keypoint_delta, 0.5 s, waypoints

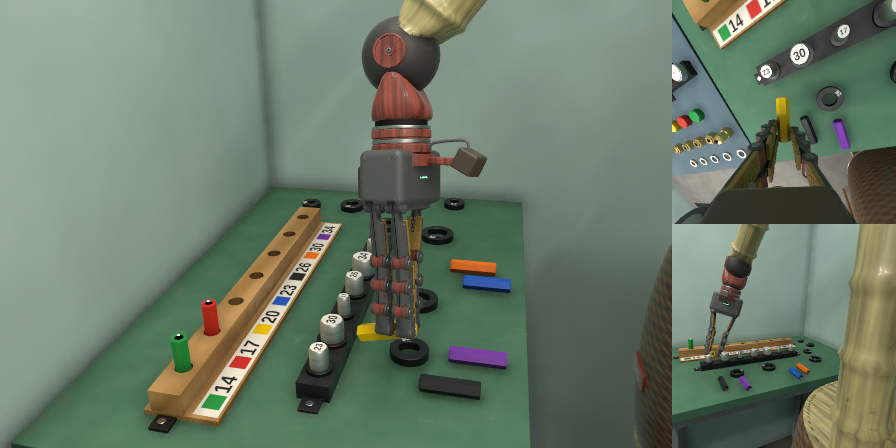R 62 361 574, -1 95 -32, 58 26 77, 20. Camera 1268, -1 40 92, 100 3 0

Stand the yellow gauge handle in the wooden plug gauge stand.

R413504616500445427514446391
